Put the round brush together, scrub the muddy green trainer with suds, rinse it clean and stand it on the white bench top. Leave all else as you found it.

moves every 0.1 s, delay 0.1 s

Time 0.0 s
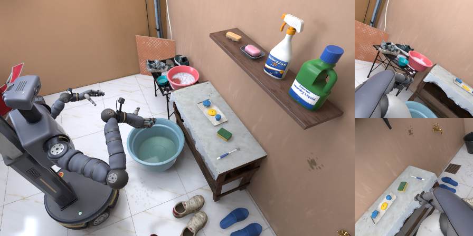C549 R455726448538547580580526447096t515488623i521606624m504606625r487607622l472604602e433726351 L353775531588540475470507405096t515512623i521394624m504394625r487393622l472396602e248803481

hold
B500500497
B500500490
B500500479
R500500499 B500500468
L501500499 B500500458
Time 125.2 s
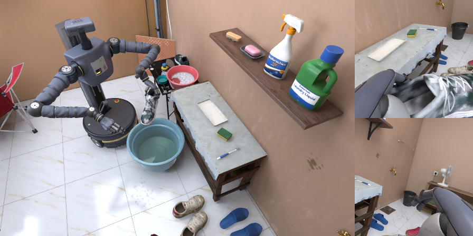C549 R407780460566574491549448430070t515504624i523589625m506589625r490540566l478539559e287738466 L449788545490588454402500521067t515492625i520410627m504410626r487411622l473413610e451748650

R499526501e500525500 L500525500e499526500
R499529500e501525500 L500528500e499527501
R500526500e501523500 L500525501e499524501
R500522500e501522500 L499521501e500522500
R500520500e500522500 L499519500e500522500
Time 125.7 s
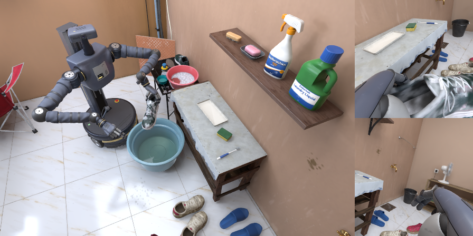C549 R407794461566574491549448430070t515504624i523589625m506589625r490540566l478539559e287750466 L449801545490588454402500521067t515492625i520410627m504410626r487411622l473413610e451761650

R500522500e500523500 L500521500e500523500
R500522500e500523500 L500521500e500523500
R499522500e500523500 L500522501e500523501
R499522500e499523500 L500521501e500523501
R500523500e500523500 L500522500e500523500
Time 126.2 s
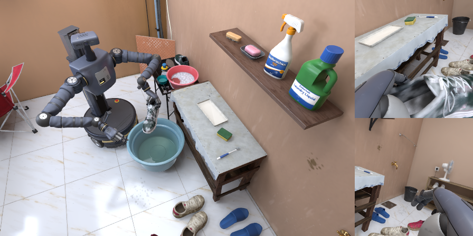C549 R407806460566574491549448430070t515504624i523589625m506589625r490540566l478539559e287763466 L449813545490588454402500521067t515492625i520410627m504410626r487411622l473413610e451773650

R500523501e500523500 L500521500e500523500
R500522501e500523500 L500521500e500523500
R499519500e499522500 L500518501e500521501
R500514500e498519500 L499514501e500518500
R500508500e499512500 L500507500e500511501
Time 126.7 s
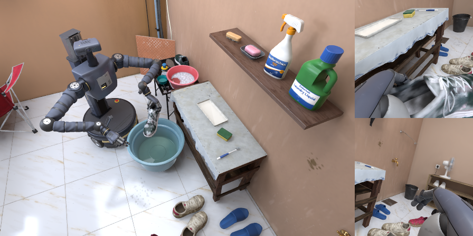C549 R407817460566574491549448430070t515504624i523589625m506589625r490540566l478539559e286774466 L449825545490588454402500521067t515492625i520410627m504410626r487411622l473413610e451785650

L500501500
hold
hold
hold
hold
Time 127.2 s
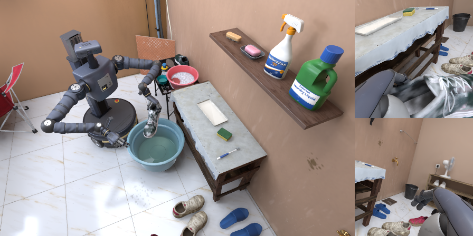C549 R407818460566574491549448430070t515504624i523589625m506589625r490540566l478539559e286775466 L448826544490588454402500521067t515492625i520410627m504410626r487411622l473413610e451786650

L499513499501501499500
L499529497503502499500
L498544495505503498500
L498551494506504497500e496519486
L497554494507505497500e495520484
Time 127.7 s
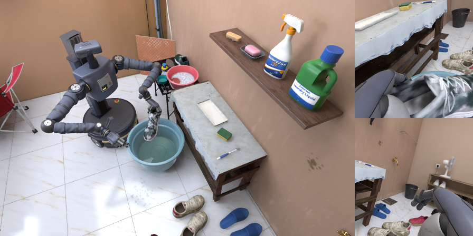C549 R407819460566574491549448430070t515504624i523589625m506589625r490540566l478539559e286775466 L448840543491591460403501525067t515492625i520410627m504410626r487411622l473413610e450793646

L498555495507504497500e494521483
L498555496507503498500e493521482
L498554497508502498500e492521481
L499554498508501497500e490522479
L499554498508500497500e488523479
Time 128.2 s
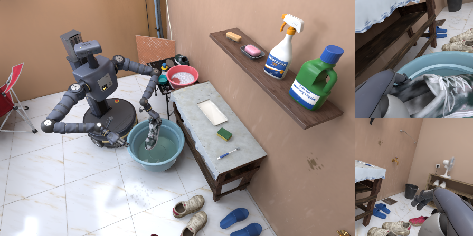C549 R407819460566574491549448430070t515504624i523589625m506589625r490540566l478539559e286775466 L447870541493597475405501531067t515492625i520410627m504410626r487411622l473413610e446804635

L500552499507500498500e487522480
L499548499505500499500e487521483
L500542500503500499500e488519487
L500538500e488518489
L500536501501500500500
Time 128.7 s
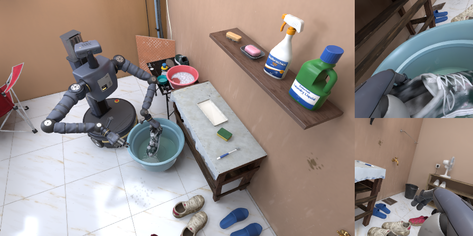C549 R407819460566574491549448430070t515504624i523589625m506589625r490540566l478539559e286775466 L447896541496599485405500531067t515492625i520410626m504410626r487412623l473413610e439815627

L499537501t500460492r501506500
L500537501501500499500
L500537500502500499500
L499538501e482516483
L499538501502499499500e480515481
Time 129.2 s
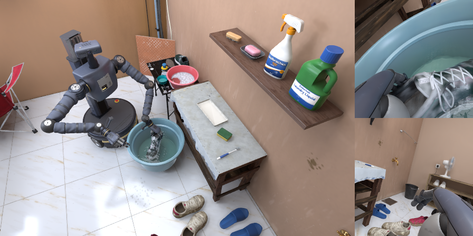C549 R407818460566574491549448430070t515504624i523589625m506589625r490540566l478539559e286775466 L447916541496599487405500531067t515492625i520409626m504410626r487412623l473413610e431824621

L500538501t504453487i500527497m500519496r500503499e477517481
L500537500502500500500
L500532500
L501525500502500499500t503453486i500528497m500519496r501505499
L509515499t503452486i500529497m500520496
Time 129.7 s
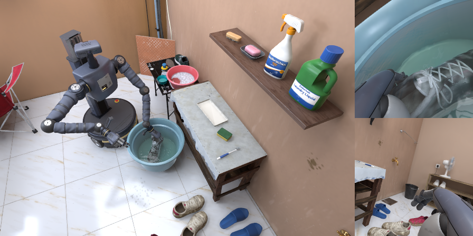C549 R407819460566574491549448430070t515504624i523589625m506589625r490540566l478539559e286775466 L447934541496599488405500531066t517491625i520409625m504410626r487412622l473413610e419832612

L516506497t503452485i500530497m500521496r501506499
L514501498
L502501499
L481501504i501531497m501521496r500506500
L466501508e506503515
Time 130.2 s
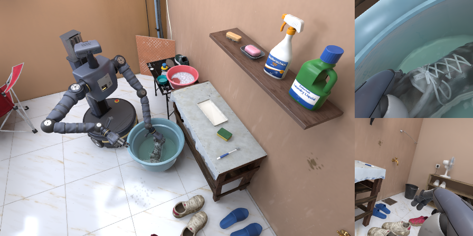C549 R407818460566574491549448430070t515504624i523589625m506589625r490540566l478539559e286775466 L451936540497599489405501531065t519491625i519409625m504411626r488413621l473413610e417832610

L473502507e504502510
L493501502
L518501497
L533501493
L527500494
